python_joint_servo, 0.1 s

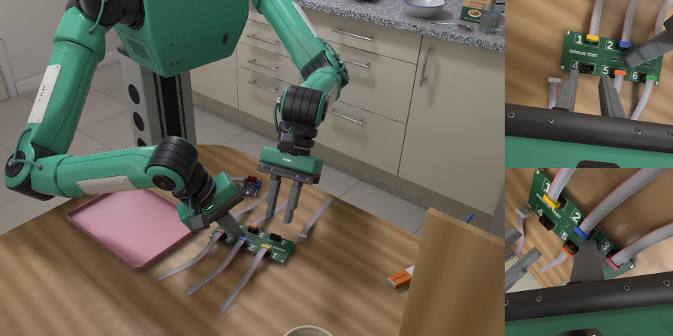R joints 31 43 -22 100 -109 87 50, 608 -292 869, 21 46 -86, -33 -80 -51, 0. L joints 60 -9 -57 66 -130 78 -11, 654 -224 902, 18 -46 -87, -94 -35 -1, 27. Torso joints 617. Camera 1171 -743 1502, -62 55 -56, 67 74 -2
right.servo_j([0.535, 0.757, -0.391, 1.742, -1.894, 1.511, 0.881])
right.gripper.move(0.000)
left.servo_j([1.046, -0.158, -0.987, 1.144, -2.262, 1.353, -0.195])
left.gripper.move(0.027)
torso.move(0.617)

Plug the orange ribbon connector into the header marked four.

right.servo_j([0.530, 0.751, -0.405, 1.727, -1.908, 1.510, 0.876])
left.servo_j([1.025, -0.183, -1.003, 1.183, -2.293, 1.368, -0.141])
torso.move(0.616)
